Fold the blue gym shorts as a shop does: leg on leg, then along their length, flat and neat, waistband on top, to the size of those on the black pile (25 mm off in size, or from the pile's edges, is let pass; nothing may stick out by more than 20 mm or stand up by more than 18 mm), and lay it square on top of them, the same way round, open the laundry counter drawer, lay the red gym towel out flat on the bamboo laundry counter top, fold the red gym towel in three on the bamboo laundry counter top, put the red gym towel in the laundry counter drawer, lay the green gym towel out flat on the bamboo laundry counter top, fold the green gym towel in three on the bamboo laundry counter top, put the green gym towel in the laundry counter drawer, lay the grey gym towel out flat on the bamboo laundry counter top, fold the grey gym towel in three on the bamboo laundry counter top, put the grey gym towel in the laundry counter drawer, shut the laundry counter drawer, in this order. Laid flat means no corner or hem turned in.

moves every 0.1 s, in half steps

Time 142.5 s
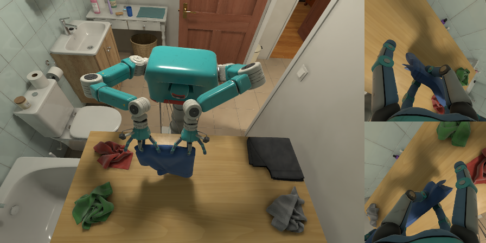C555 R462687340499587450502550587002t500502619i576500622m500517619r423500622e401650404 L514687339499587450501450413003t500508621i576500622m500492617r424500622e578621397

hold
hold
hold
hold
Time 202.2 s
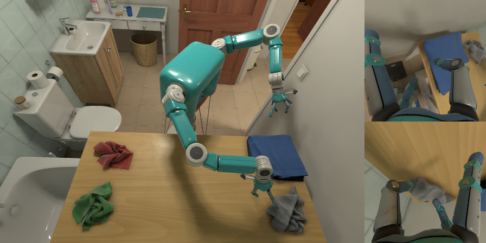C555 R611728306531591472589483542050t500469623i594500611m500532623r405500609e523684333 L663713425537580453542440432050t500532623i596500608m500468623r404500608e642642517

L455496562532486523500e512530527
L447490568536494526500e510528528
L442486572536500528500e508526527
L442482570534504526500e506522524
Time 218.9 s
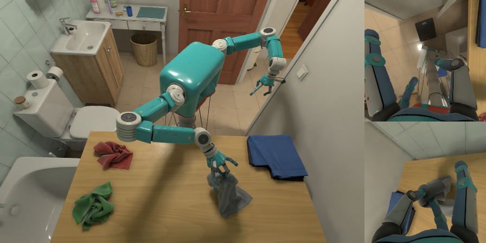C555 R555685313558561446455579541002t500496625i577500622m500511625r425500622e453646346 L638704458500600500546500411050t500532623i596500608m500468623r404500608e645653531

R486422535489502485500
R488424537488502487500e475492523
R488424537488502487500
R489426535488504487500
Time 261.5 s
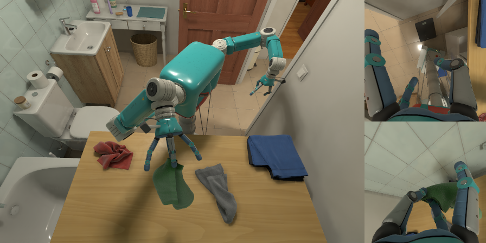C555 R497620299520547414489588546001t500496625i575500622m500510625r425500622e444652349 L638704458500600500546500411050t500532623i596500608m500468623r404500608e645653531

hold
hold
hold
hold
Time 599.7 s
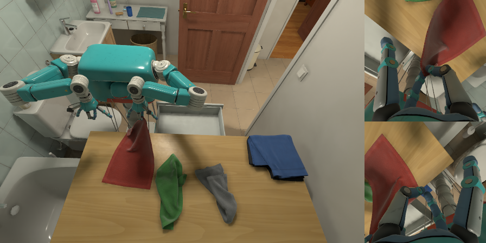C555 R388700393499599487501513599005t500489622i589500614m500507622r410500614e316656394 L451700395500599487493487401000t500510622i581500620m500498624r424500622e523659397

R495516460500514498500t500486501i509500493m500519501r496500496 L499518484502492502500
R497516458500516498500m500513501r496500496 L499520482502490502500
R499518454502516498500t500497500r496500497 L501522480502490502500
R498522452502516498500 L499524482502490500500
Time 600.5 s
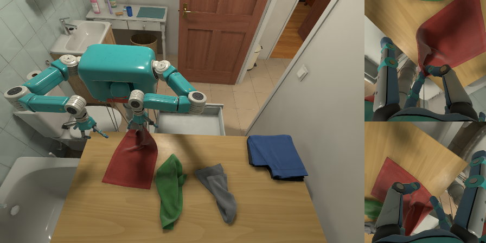C555 R387710372499600490527510596032t500478623i596500608m500522623r407500611e316663392 L451712386500600491509491401000t500509622i582500620m500498624r424500622e523667397

R498528448502520496500r498500498 L500530478502488502500
R498528450500520498500 L500530478500488502500
R500528450498520498500 L501532480500488500500
R502528450498520496500r498500498 L501534480500488500500
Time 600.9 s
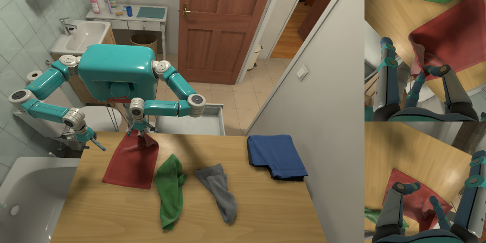C555 R387717360500600491542508590030t500478623i596500608m500522623r408500612e318668391 L451720381500600492518492402000t500509622i582500620m500498624r424500622e523672397

R504530450498520494500 L501536480500486502500
R506532450498522496500r498500498 L501534480500486502500
R507532452500522496500r498500498 L501534480500488502500
R509530453498520496500 L501534480498488502500
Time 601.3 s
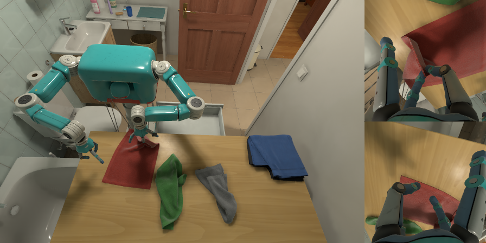C555 R388725349502600491556506582030t500478623i596500608m500522623r410500614e322673390 L452728376499600492528492404000t500509622i582500620m500498624r424500622e523677397

R511530455498518496500 L501536482500488500500
R513530457498518496500r496500497 L501536484500488500500
R513530457498518496500 L501534482500488502500
R515530459498518496500e534512496 L503532484500488502500
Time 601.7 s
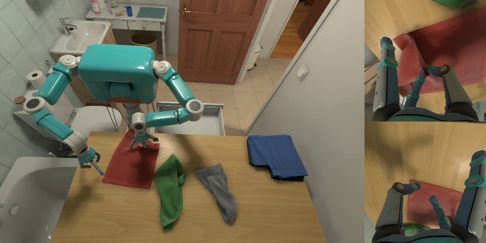C555 R391732339504599490567505574030t500478623i596500608m500522623r407500612e330677389 L452737372499600492537493407000t500509622i582500619m500498624r424500622e522682397

R515528463498518496500r497500497 L503532486500490500500
R515526465498516496500r497500497 L501532486498490500500
R512526467498516498500r497500497 L501528486498490502500
R512526469498514498500r498500498 L503528488500490502500
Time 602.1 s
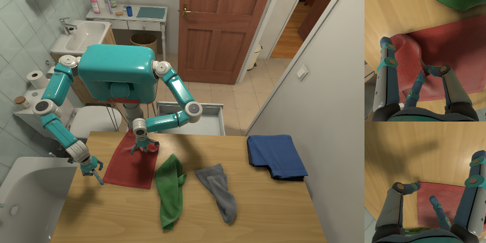C555 R394739331505599489576504564030t500478623i596500608m500522623r407500612e339680388 L452744368499600491544493410000t500509622i582500619m500498624r424500622e522686397

R512522473498512498500 L503526490500492500500
R510518477500512498500 L501522492500494500500
R507508486r498500498 L500512496500496500500
Rr498500498
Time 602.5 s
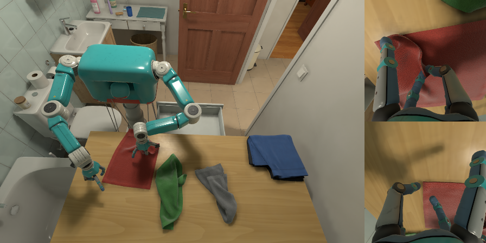C555 R396742326505599489580503559030t500478623i596500608m500522623r409500613e347683388 L453748367500600492547493412000t500509622i582500619m500498624r424500622e521689397

R500496502498500500500r498500498
hold
hold
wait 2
R500498502
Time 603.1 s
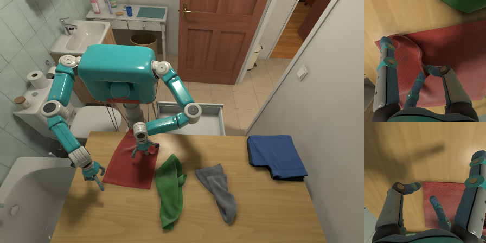C555 R396742326505599488580503559030t500478623i596500608m500522623r410500614e346683388 L453748367500600492547493412000t500509622i582500619m500498624r424500622e521689397

L500494502
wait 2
L500498502
hold
E498492
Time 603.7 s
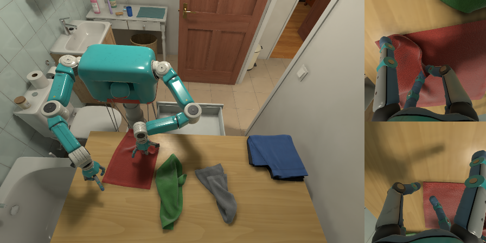C555 R396742326505599488580503559030t500478623i596500608m500522623r410500614e346683388 L453748367500600492547493412000t500509622i583500619m500498624r424500622e521689397

E495470
E492444
E490429
E491436
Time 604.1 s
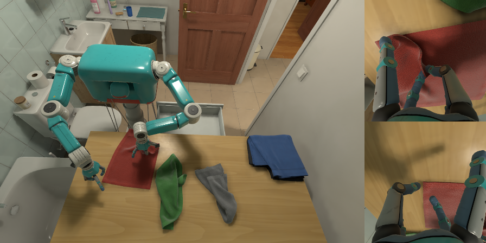C555 R396742326505599488580503559030t500478623i596500608m500522623r410500614e346683388 L453748367500600492547493412000t500509622i583500619m500498624r424500622e521689397

hold
hold
hold
hold
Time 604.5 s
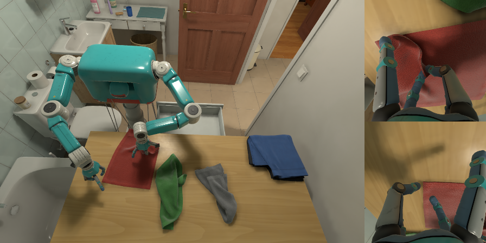C555 R396742326505599488580503559030t500478623i596500608m500522623r410500614e346683388 L453748367500600492547493412000t500509622i583500619m500498624r424500622e521689397

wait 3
Lt500482488i503500498m500528475r499500500
Lt500492494i504500497m500514487r492500496
Lt500505499i509500493m500492497r488500493
Lt500512501m500481499r489500493
Lt500514503i508500494m500479500r489500493
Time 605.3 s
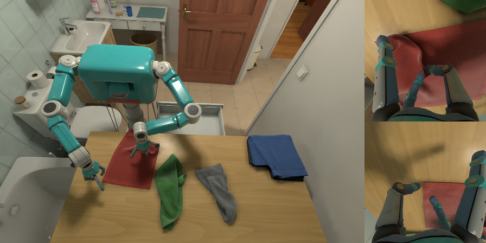C555 R396742326505599488580503559030t500478623i596500608m500522623r410500614e346683388 L453748367500600492547493412002t500511620i585500617m500495622r416500618e521689397

Lm500483502r491500493
Lt500504501m500492501r492500494
Lm500498501
Lt500499500i503500497
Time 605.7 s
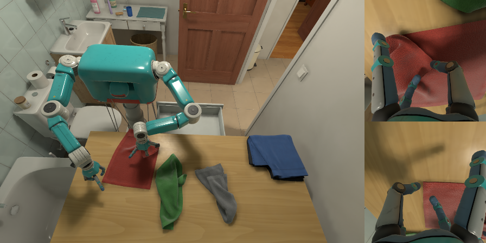C555 R396742326505599488580503559030t500478623i596500608m500522623r410500614e346683388 L453748367500600492547493412032t500522623i590500614m500477623r406500610e521689397

Li503500497m500501500
hold
Li504500497
hold
Li503500497
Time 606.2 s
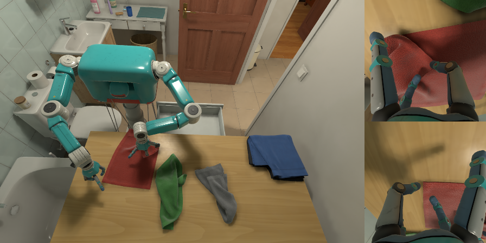C555 R396742326505599488580503559030t500478623i596500608m500522623r410500614e346683388 L453748367500600492547493412030t500522623i592500612m500478623r404500609e521689397

Li503500497
Li504500497
hold
hold
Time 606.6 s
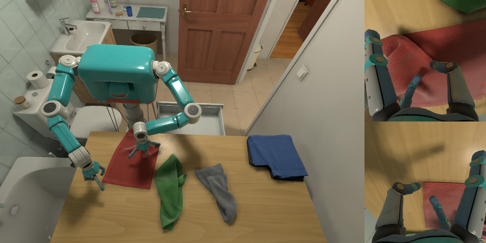C555 R396742326505599488580503559030t500478623i596500608m500522623r410500614e346683388 L453748367500600492547493412030t500522623i596500609m500478623r404500609e521689397

L502478494500496502500
L506460488500494502500
L510460480500492500500
L511470474500492500500
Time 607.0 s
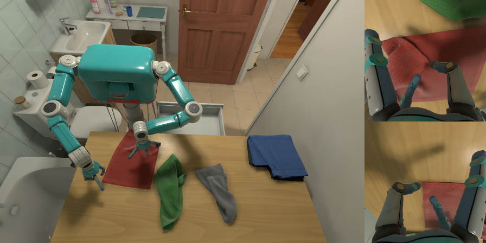C555 R396742326505599488580503559030t500478623i596500608m500522623r410500614e346683388 L454741363499600492552493415030t500522623i596500609m500478623r404500609e521686397

L511482464500492502500
L513490456500490502500
L513492446500490502500
L512492438500492502500
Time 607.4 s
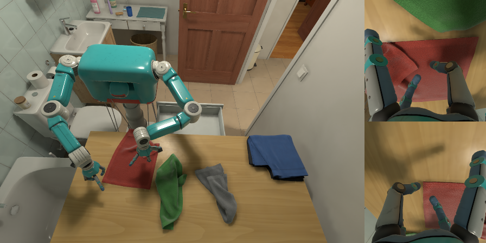C555 R396742326505599488580503559030t500478623i596500608m500522623r410500614e346683388 L457740352498600492558494419030t500522623i596500609m500478623r404500609e520685395

L514494430502492502500
L514496428502490502500
L514496430500490502500
L514496434500490502500
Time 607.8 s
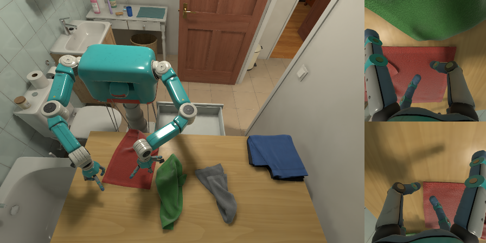C555 R396742326505599488580503559030t500478623i596500608m500522623r410500614e346683388 L460739336497600494563497423030t500522623i596500609m500478623r404500609e514684392

L513500440
L513504442
L513510448
L511514454
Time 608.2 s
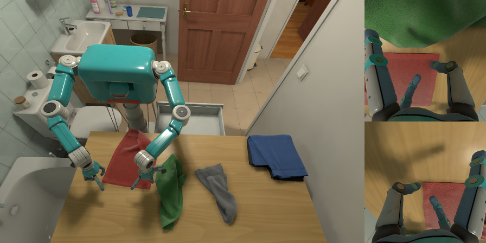C555 R396742326505599488580503559030t500478623i596500608m500522623r410500614e346683388 L462742324497600494565497424030t500522623i596500609m500478623r404500609e505684389

L511514458
L509512464
L504506480
L502500496
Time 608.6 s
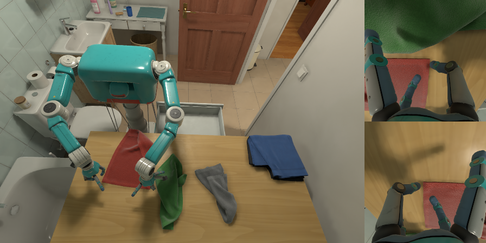C555 R396742326505599488580503559030t500478623i596500608m500522623r410500614e346683388 L464744318497600494565497424030t500522623i596500609m500478623r404500609e497685386

hold
hold
R506504498 L498502500
R510512496 L498506496
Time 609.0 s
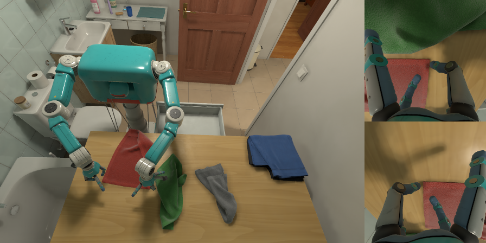C555 R397743326505599488580503559030t500478623i596500608m500522623r410500614e347683388 L464745317497600494565497424030t500522623i596500609m500478623r404500609e497685386

R514516494 L498512494500498500500
R512520494500500498500 L496514496
R510522494 L498516496
R508522496 L500518498
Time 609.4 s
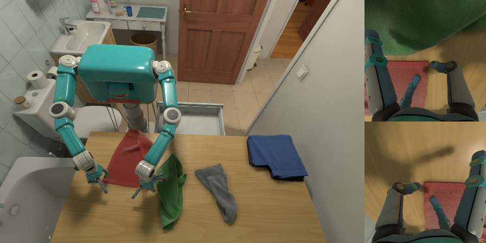C555 R399748324506599488580502559030t500478623i596500608m500522623r410500614e354686389 L463749316497600494565497424030t500522623i596500609m500478623r404500609e493687386

R506524500 L498520500
R502522502 L500520500
R500520502 L500520502
R500518502 L500518502
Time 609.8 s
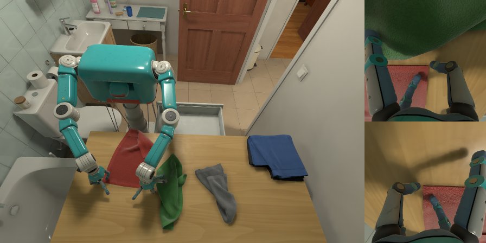C555 R400754324506599488580502559030t500478623i596500608m500522623r410500614e357688391 L463754316497600494565497424030t500522623i596500609m500478623r404500609e491689386

hold
hold
L500496502
R500498502
L500498502
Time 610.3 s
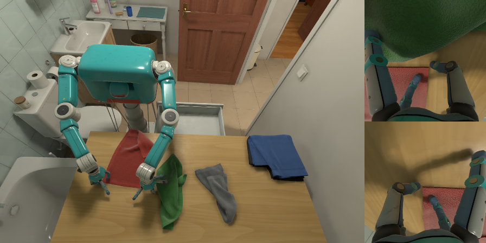C555 R400755324506599488580502559030t500478623i596500608m500521623r410500614e358689391 L463755316497600494565497424030t500522623i596500609m500478623r404500609e491690386

R500500502 L500500502
R500502500 L500502502
R500502500 L500502502
R500502502m500501500 L500504500
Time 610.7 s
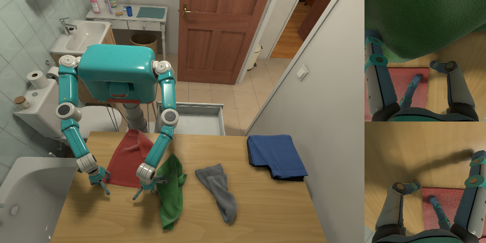C555 R400755324506599488580502559030t500478623i596500608m500521623r410500614e359689391 L463756316497600494565497424030t500522623i596500609m500478623r404500609e490690386

L498504500
hold
R500502500 L500502500m500499501
R500504500
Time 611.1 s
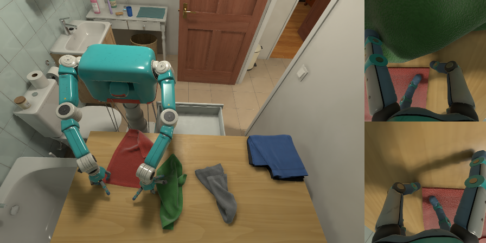C555 R400755324507599488580502559030t500478623i596500608m500521622r410500614e359689391 L463756316497600494565497424029t500522623i596500609m500480622r404500609e489690386

Rm500502501 Lm500498502
L502504500
hold
Lm500497502
Rm500503502
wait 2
Rt500505500m500498501r494500495 Lt500494500m500503501
Rm500497501 Lm500504501
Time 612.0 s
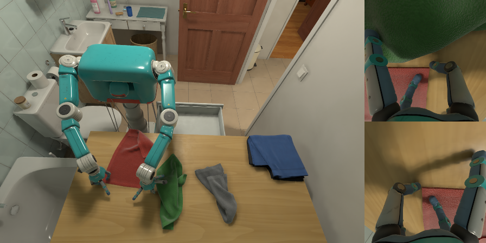C555 R400755324507599488580502559027t500480623i596500608m500520622r408500613e360690391 L463756316497600494565497424025t500519623i596500609m500480623r404500609e489690386

Rt500505500m500497501r494500495 Lt500494500
Rt500505500m500496501 L502504500t500494499m500504500
Rt500505500m500496501 Lt500494500m500505500
Rt500505500m500496500 Lt500495500
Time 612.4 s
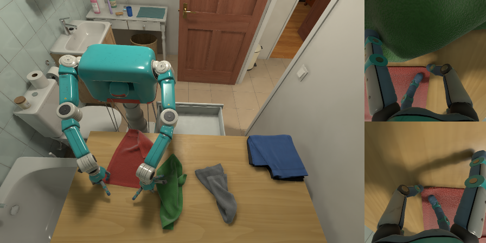C555 R400755324507599488580502560018t500486623i596500608m500517623r404500609e360689391 L463756316497600494565497424014t500512623i596500609m500484623r404500609e489690386

Rt500505500m500501500 Lt500495500m500499500
R496504500t500505500 Lt500495500
Rt500505500 Lt500495500
Rt500505500 L504502500t500495500
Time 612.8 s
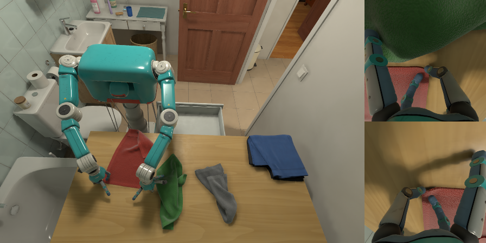C555 R400755324507599488580502559013t500492623i596500608m500518622r404500609e359690391 L463756316497600494565497424009t500506624i596500609m500484622r404500609e489691386

Rt500505500m500501501 Lt500495500m500498501
Rt500505500 Lt500494500
Rt500505500 L502504502t500496499m500499500
R498504502t500506500 Lt500491494i498500502m500512495r501500501
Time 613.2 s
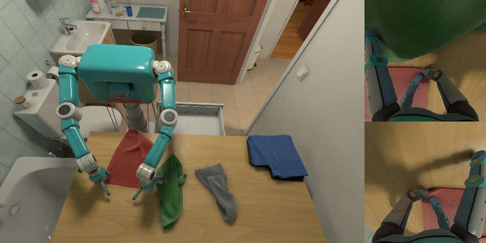C555 R400755324507599488580502559007t500498624i596500608m500518623r404500609e359689391 L463756316497600493565497424004t500501624i596500609m500484622r404500609e489691386

Rt500508495i498500502m500489496r501500501 Lt500484488i495500504m500523488r503500503
Rt500516488i497500503m500477488r504500503 Lt500481484m500529481r506500505
Rt500520483i495500504m500469480r506500505 Lt500485487i495500504m500524483r507500505
Ri495500504r506500505 L502500500i495500504m500524484r506500504
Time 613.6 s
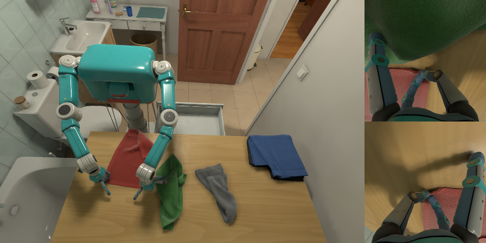C555 R400755324507599488580502559000t500503621i593500611m500516622r408500612e359690391 L463756316497600494565497424000t500496620i591500613m500489620r410500614e490691386

Rt500517486i495500504r505500504 L502502500i495500504r505500504
R496504500i495500504r505500504 Li495500504r506500504
Ri494500504r506500504 Li494500504
L502504500
